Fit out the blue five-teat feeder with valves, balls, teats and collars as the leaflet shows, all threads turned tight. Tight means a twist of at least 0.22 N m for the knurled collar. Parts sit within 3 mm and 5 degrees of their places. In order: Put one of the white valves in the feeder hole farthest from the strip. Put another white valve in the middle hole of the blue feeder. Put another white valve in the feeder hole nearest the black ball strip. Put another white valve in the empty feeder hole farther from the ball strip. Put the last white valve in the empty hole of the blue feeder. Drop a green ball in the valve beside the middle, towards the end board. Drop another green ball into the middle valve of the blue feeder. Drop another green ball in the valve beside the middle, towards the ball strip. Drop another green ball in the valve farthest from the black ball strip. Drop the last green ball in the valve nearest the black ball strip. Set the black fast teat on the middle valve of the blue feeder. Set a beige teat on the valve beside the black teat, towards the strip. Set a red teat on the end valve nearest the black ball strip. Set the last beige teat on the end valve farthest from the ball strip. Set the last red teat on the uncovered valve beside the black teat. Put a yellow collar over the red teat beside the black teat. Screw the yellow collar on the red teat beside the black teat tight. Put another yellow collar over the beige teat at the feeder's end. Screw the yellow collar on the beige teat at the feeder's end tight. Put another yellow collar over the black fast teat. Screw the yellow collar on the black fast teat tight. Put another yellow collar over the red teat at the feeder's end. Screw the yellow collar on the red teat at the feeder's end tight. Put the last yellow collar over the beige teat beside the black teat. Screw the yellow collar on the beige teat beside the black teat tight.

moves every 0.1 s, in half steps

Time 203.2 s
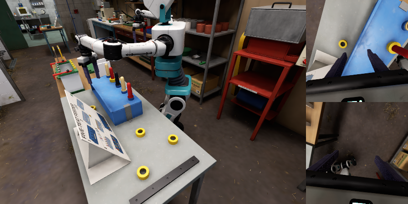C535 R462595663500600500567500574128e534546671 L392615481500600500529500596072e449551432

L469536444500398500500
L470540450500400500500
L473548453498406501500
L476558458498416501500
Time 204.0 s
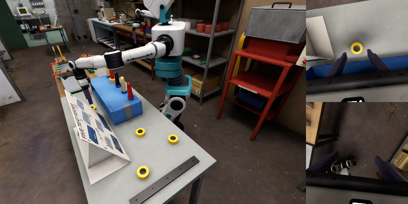C535 R462595663500600500567500574128e534546671 L383645463501600500444500583072e448561431

L498566497499500503500
L500542500
L500520500
hold
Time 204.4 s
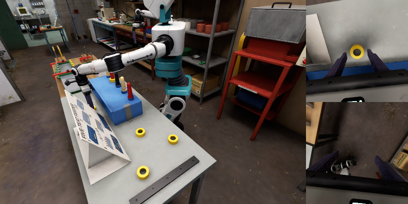C535 R462595663500600500567500574128e534546671 L383653463500600500444500583072e448565432

hold
hold
L498518501
L498534501
L501538502e494508509
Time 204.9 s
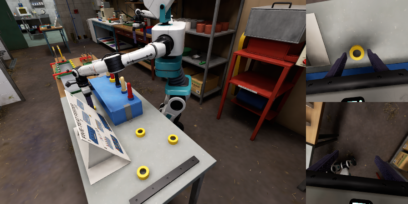C535 R462595663500600500567500574128e534546671 L382657463500600500444500583072e447567432

L500530500
L500516500
hold
hold
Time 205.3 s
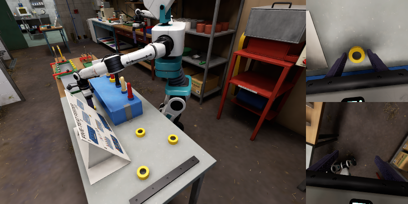C535 R462595663500600500567500574128e534546671 L382661463500600500444500583072e447568433

L500500500500500500475
hold
hold
hold
hold
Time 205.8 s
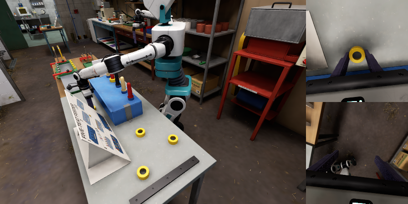C535 R462595663500600500567500574128e534546671 L382661463500600500444500583053e447568433

hold
hold
L500500500500500500492
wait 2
L500476500
L500446500
L499412503
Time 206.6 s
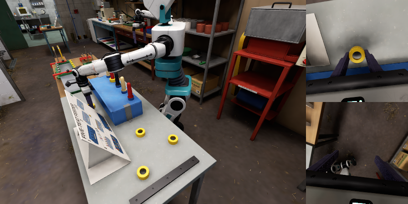C535 R462595663500600500567500574128e534546671 L382653463500600500444500583053e447566432

L501392509
L499382524
L497384540499502498500
L495396563499510498500
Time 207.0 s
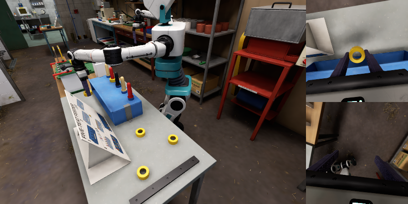C535 R462595663500600500567500574128e534546671 L382628470500600500445500584053e448557432

L492408581500518500500
L493428597500522500500
L494444610500522500500e465466572
L503454617500522500500
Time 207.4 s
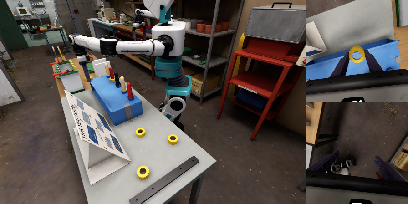C535 R462595663500600500567500574128e534546671 L381612492500600500459500591053e441549444

L517454615500522500500
L533456612500522500500
L544456610502520499500
L556458602502520499500
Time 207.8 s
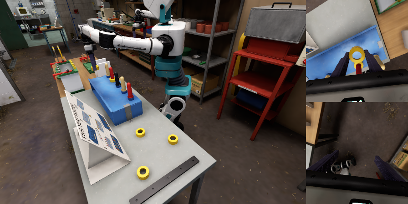C535 R462595663500600500567500574128e534546671 L389603516500600500475500597053e437544458

L566458596502520499500
L575458592500520500500
L575466588500518500500
L565490575502516499500
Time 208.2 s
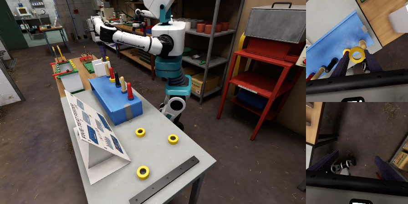C535 R462595663500600500567500574128e534546671 L404595536499600499489500599053e437538468

L548516557502512499500
L527532530
L509536511
L501522502
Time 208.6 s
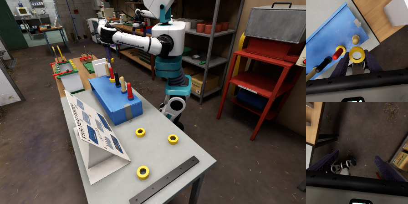C535 R462595663500600500567500574128e534546671 L409601542500600500493500600053e436540472

L500508500
L500500500
hold
L494500499
L479500497
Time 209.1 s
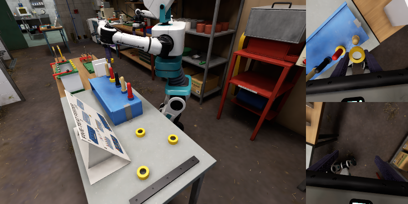C535 R462595663500600500567500574128e534546671 L409602542500600500493500600053e436541472

L462506496
L456522497
L461542499
L477558498
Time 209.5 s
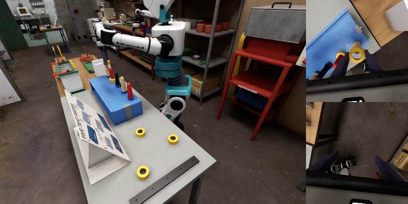C535 R462595663500600500567500574128e534546671 L401606541500600500493500600053e435544475

L493570500
L500570500
L500562500e496522498
L497546499
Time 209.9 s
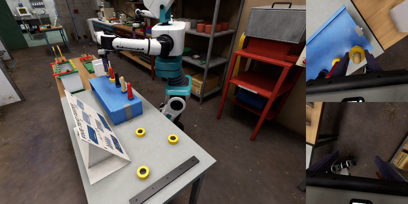C535 R462595663500600500567500574128e534546671 L400621541500600500493500600053e434550474

L500534500
L500526500
L500522500
L500520500
